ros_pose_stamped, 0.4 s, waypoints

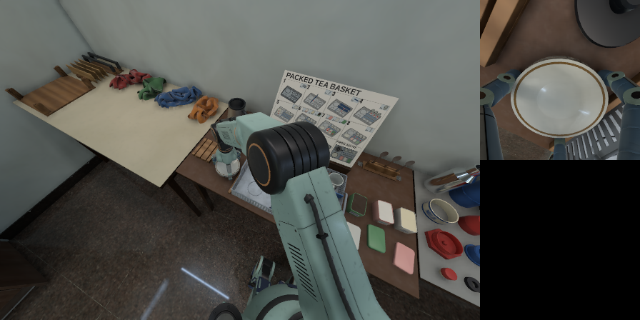R 351 481 21, 0 0 -100, 18 -98 0, 112, tips 0 -66 147, 55 31 147, -55 31 147. Base. Head 28 58. Camera 35 243 698, 47 25 -85, 48 -88 0
pose: {position: {x: 0.3510, y: 0.4810, z: 0.0206}, orientation: {x: -0.996, y: -0.091, z: 0.001, w: 0.000}}
gripper: {position: 0.1121}
thumb: {thumb_x: 0.0000, thumb_y: -0.0656, thumb_z: 0.1471}
index: {index_x: 0.0553, index_y: 0.0312, index_z: 0.1471}
middle: {middle_x: -0.0548, middle_y: 0.0312, middle_z: 0.1468}
base: {forward: 0.0000, left: 0.0000, turn_left: 0.000}
head: {pan: 0.495, tilt: 1.007}

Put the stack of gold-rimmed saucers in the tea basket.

pose: {position: {x: 0.3540, y: 0.4688, z: 0.0920}, orientation: {x: -0.993, y: -0.116, z: -0.003, w: 0.002}}
gripper: {position: 0.0972}
thumb: {thumb_x: 0.0000, thumb_y: -0.0582, thumb_z: 0.1478}
index: {index_x: 0.0442, index_y: 0.0258, index_z: 0.1476}
middle: {middle_x: -0.0421, middle_y: 0.0241, middle_z: 0.1475}
